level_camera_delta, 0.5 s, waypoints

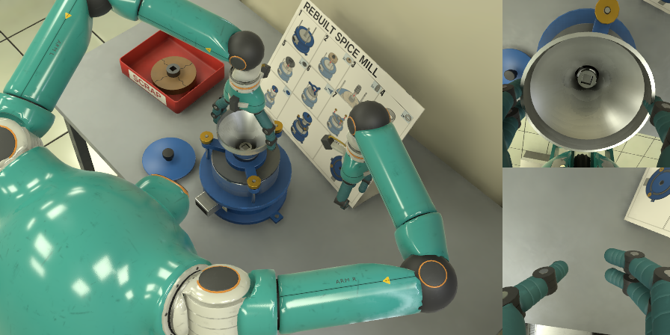R 215 1180 757, 0 100 0, 56 0 83, 37, tips 0 -27 145, 12 26 146, -12 27 147. L -2 1151 899, 0 100 1, 81 0 -59, 116, tips 0 68 146, 12 -65 147, -12 -65 147. Base. Camera 1382, 1 82 57, 100 -1 0

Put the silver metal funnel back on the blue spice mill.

R500500500500500500499t500500500i500500500m500500500 L500501500500500500506t500504499i500496500m500496500 B500500500
